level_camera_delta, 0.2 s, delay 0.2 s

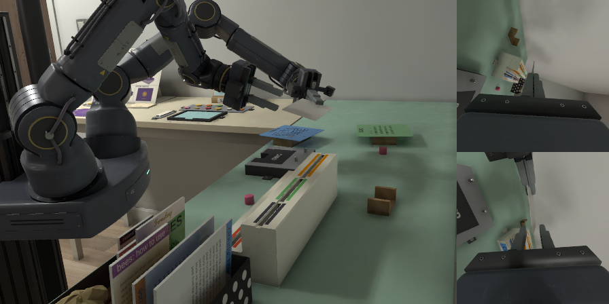R 98 195 1049, 85 36 -38, 29 -93 -23, 28. L 206 219 1085, 13 18 -98, 21 -97 -15, 1. Base. Camera 390, -2 29 96, 100 7 0

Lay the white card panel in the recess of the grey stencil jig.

R512505528487512493500 L500500500500500500499 B500500500
